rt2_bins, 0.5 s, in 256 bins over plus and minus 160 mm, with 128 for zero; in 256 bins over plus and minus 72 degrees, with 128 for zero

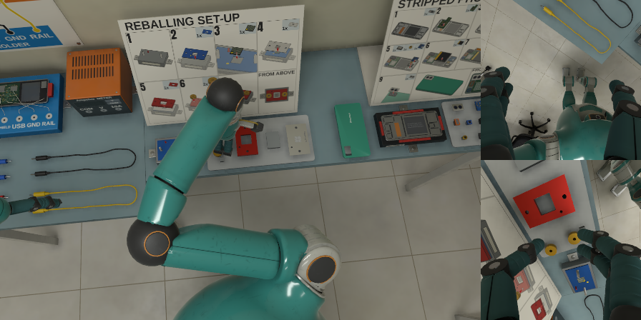R 445 -261 84, 1 0 -100, -67 74 -1, 43, tips 0 -31 145, 12 30 146, -12 30 147. L 468 194 274, 0 0 -100, 0 -100 0, 126, tips 0 75 145, 12 -74 147, -12 -74 147. Base. Camera 162 -96 987, 23 -16 -96, -58 -81 0

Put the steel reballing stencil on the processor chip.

0 97 75 128 127 128 214 167 128 128 128 128 128 128 128 128 128 128 128 128 128 128 128 0 128 128 128 128 128 128 128 128 128 128 128 128
